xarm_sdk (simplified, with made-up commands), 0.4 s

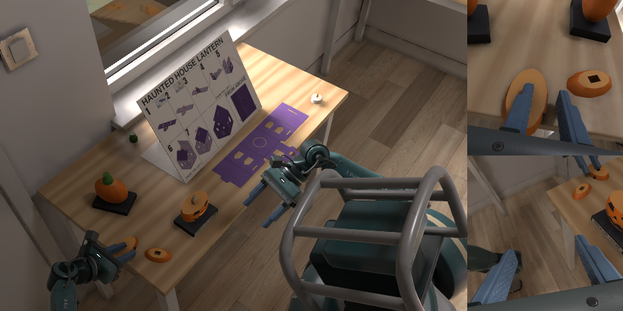R 403 -67 147, -1 82 -57, 100 1 -1, 70. L 564 244 22, 25 -79 -56, -95 -30 0, 28. Base. Camera -96 352 1139, 53 -37 -76, -56 -83 1
right.set_servo_cartesian([402.7, -66.9, 147.4, -179.4, -55.0, 89.8])
right.set_gripper_position(539)
left.set_servo_cartesian([564.4, 243.8, 22.0, -179.5, -55.6, -72.9])
left.set_gripper_position(220)
base.move(0.0, 0.0, 0.0)

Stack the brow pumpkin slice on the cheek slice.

right.set_servo_cartesian([402.9, -66.8, 147.4, -179.4, -55.0, 89.8])
left.set_servo_cartesian([558.5, 261.7, 20.0, -179.8, -55.4, -71.8])
